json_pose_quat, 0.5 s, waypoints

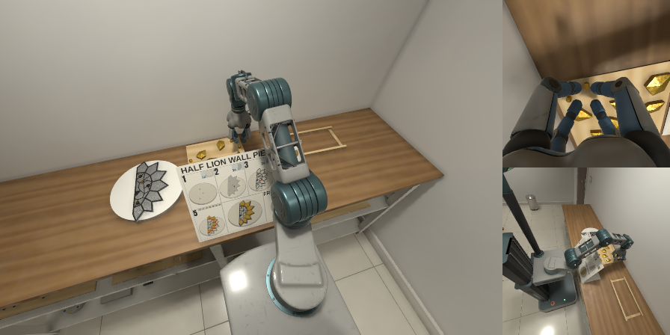R 698 -20 77, 0 1 -100, -53 85 0, 29, tips 0 -24 158, 24 0 157, 0 24 158, -24 0 158. Base. Camera 12 140 742, 59 -19 -79, -30 -95 0
{"arm": {"position": [0.698, -0.020, 0.077], "rotation": [0.002, -0.276, 0.961, 0.003], "gripper": 0.029, "thumb": [0.000, -0.024, 0.158], "index": [0.024, 0.000, 0.157], "middle": [0.000, 0.024, 0.158], "ring": [-0.024, 0.000, 0.158]}, "base": [0.000, 0.000, 0.000]}

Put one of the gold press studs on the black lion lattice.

{"arm": {"position": [0.698, -0.013, 0.025], "gripper": 0.030, "thumb": [0.000, -0.025, 0.157], "index": [0.024, 0.000, 0.158]}}
